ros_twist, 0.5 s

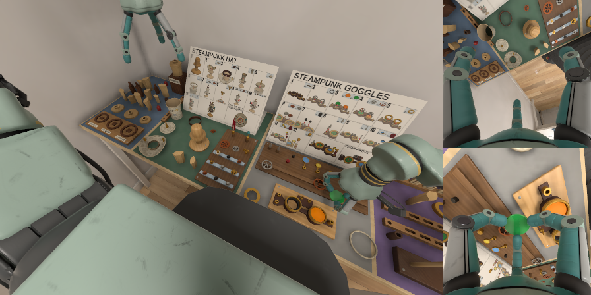R 418 -219 872, 0 0 -100, -47 88 0, 37, tips 0 -27 133, 23 13 132, -23 13 132. L 451 418 1183, 0 0 -100, 0 -100 0, 142, tips 0 82 147, 71 -41 147, -71 -41 147. Base. Head 26 53. Camera 91 33 1385, 53 27 -80, 45 -90 0

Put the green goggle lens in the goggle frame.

right_twist: {linear: {x: -0.102, y: 0.169, z: -0.009}, angular: {x: 0.00, y: 0.00, z: 0.02}}
right_gripper: {position: 0.022}
right_thumb: {thumb_x: 0.000, thumb_y: 0.000, thumb_z: 0.000}
right_index: {index_x: 0.000, index_y: 0.000, index_z: 0.000}
right_middle: {middle_x: 0.000, middle_y: 0.000, middle_z: 0.000}
left_twist: {linear: {x: 0.000, y: 0.002, z: -0.001}, angular: {x: 0.00, y: 0.00, z: 0.00}}
left_gripper: {position: 0.142}
left_thumb: {thumb_x: 0.000, thumb_y: 0.000, thumb_z: 0.000}
left_index: {index_x: 0.000, index_y: 0.000, index_z: 0.000}
left_middle: {middle_x: 0.000, middle_y: 0.000, middle_z: 0.000}
cmd_vel: {linear: {x: 0.000, y: 0.000}, angular: {z: 0.000}}
head: {pan: 0.00, tilt: 0.00}
